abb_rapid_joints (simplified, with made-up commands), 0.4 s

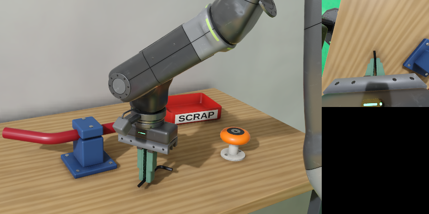R joints -33 27 99 0 54 -94, 443 172 28, 0 0 -100, 80 60 0, 6. Torso joints 380. Base. Camera -215 488 476, 82 -43 -37, -45 -89 4
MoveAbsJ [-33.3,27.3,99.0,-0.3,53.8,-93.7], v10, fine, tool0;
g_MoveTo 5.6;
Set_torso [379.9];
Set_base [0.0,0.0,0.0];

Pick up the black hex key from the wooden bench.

MoveAbsJ [-37.2,18.6,100.2,-0.3,53.8,-89.7], v200, fine, tool0;
g_MoveTo 0.0;
Set_base [0.0,0.1,0.0];
